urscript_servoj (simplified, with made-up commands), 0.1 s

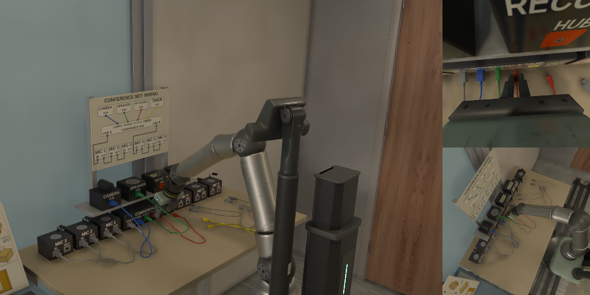R joints 12 17 8 109 0 24 -5, 609 -39 34, 50 0 -87, 0 -100 0, 10. Torso joints 213. Base. Camera -650 1101 806, 62 -73 -28, -76 -65 4
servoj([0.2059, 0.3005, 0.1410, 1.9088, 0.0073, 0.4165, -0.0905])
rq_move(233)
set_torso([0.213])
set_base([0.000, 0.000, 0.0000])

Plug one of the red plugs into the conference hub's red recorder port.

servoj([0.1986, 0.3256, 0.1366, 1.8859, 0.0004, 0.3890, -0.0849])
rq_move(254)
set_base([0.000, 0.000, -0.0001])
